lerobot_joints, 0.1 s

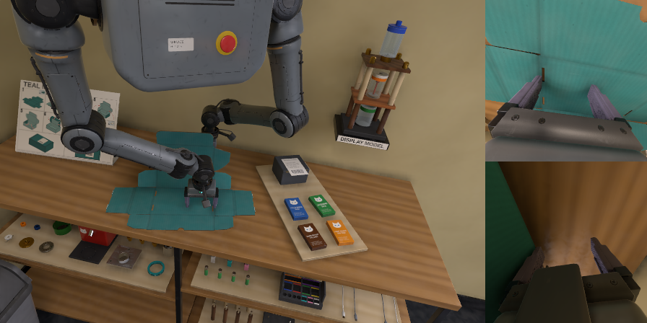R joints -11 18 -15 92 -46 -71 -4, 305 -211 70, 0 0 -100, 92 -39 0, 93. L joints 14 2 -104 71 2 -63 79, 131 -109 18, 23 -10 -97, 39 92 0, 89. Torso joints 681. Base. Camera -684 240 836, 70 -43 -57, -46 -88 10
{"right_j1.pos": -10.6, "right_j2.pos": 17.6, "right_j3.pos": -15.5, "right_j4.pos": 91.7, "right_j5.pos": -45.6, "right_j6.pos": -71.0, "right_j7.pos": -3.9, "right_grip.pos": 99, "left_j1.pos": 14.4, "left_j2.pos": 2.1, "left_j3.pos": -104.1, "left_j4.pos": 71.0, "left_j5.pos": 2.3, "left_j6.pos": -63.2, "left_j7.pos": 79.5, "left_grip.pos": 95, "t1.pos": 681.1, "forward.pos": 0.0, "left.pos": 0.0, "turn_left.pos": 0.0}

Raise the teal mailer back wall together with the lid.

{"right_j1.pos": -14.8, "right_j2.pos": 18.0, "right_j3.pos": -16.4, "right_j4.pos": 96.8, "right_j5.pos": -45.3, "right_j6.pos": -72.4, "right_j7.pos": -2.1, "right_grip.pos": 100, "left_j1.pos": 14.4, "left_j2.pos": 1.9, "left_j3.pos": -104.6, "left_j4.pos": 69.9, "left_j5.pos": 2.7, "left_j6.pos": -62.3, "left_j7.pos": 79.6, "left_grip.pos": 95, "t1.pos": 680.5, "forward.pos": 0.1, "left.pos": 0.2, "turn_left.pos": 0.0}
